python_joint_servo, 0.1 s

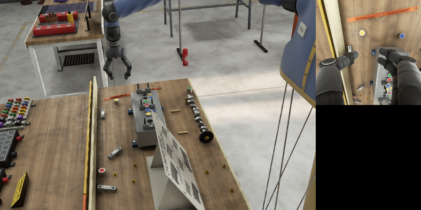R joints 93 55 -113 65 -73 10 -75, 837 -669 211, -1 1 -100, -100 7 1, 55, tips 0 -40 177, 15 38 179, -15 38 179. Torso joints 903. Base. Camera 873 1090 1081, -12 -84 -52, -98 17 -5
arm.servo_j([1.629, 0.953, -1.968, 1.135, -1.273, 0.181, -1.301])
arm.gripper.move(0.055)
arm.move_thumb(0.000, -0.040, 0.177)
arm.move_index(0.015, 0.038, 0.179)
arm.move_middle(-0.015, 0.038, 0.179)
torso.move(0.903)
base.move(0.000, 0.000, 0.000)

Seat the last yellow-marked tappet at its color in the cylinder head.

arm.servo_j([1.567, 0.903, -1.971, 0.988, -1.224, 0.208, -1.326])
arm.gripper.move(0.056)
arm.move_index(0.015, 0.039, 0.179)
arm.move_middle(-0.015, 0.038, 0.178)
